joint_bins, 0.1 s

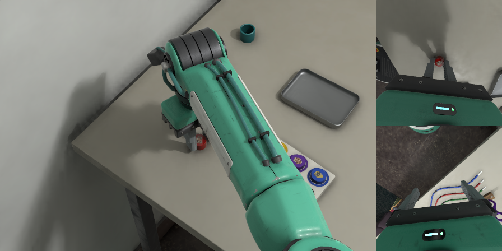R joints 94 7 -85 82 93 -97 75, 587 71 213, 0 0 -100, 0 100 0, 110. L joints 75 -5 92 98 -75 -89 -168, 457 609 22, 0 0 -100, 97 26 0, 24. Torso joints 537. Camera 303 95 821, 15 56 -82, 95 -32 -5

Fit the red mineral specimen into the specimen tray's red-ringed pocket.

128 128 128 128 128 128 128 255 130 127 126 130 127 126 127 37 128
